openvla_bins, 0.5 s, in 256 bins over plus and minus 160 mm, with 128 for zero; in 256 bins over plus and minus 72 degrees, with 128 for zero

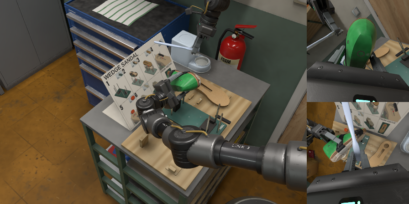R 173 -223 1194, -32 75 58, 9 -59 80, 17. L 122 -80 1197, 72 -52 47, 41 86 32, 73. Base. Camera 1096, 0 -67 -74

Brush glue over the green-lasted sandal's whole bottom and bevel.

128 128 128 128 128 128 0 128 128 128 128 128 128 146 128 128 128
